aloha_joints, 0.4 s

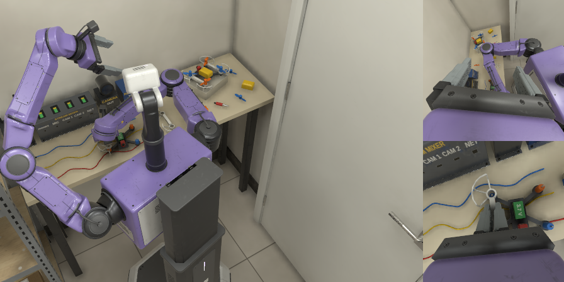R joints 97 22 90 120 11 138 64, 445 -41 60, 57 -24 -79, -39 -92 0, 11. L joints 146 24 97 74 131 93 -74, 306 -62 512, -6 -78 -63, -86 36 -37, 94. Torso joints 628. Base. Camera -637 470 1318, 46 -48 -75, -71 -71 2
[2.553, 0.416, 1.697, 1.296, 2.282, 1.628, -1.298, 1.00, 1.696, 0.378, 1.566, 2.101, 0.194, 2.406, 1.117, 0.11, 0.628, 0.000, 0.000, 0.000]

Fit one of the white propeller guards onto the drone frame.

[2.553, 0.415, 1.697, 1.296, 2.282, 1.628, -1.298, 1.00, 1.662, 0.378, 1.543, 2.105, 0.168, 2.384, 1.144, 0.00, 0.628, 0.000, 0.000, 0.000]
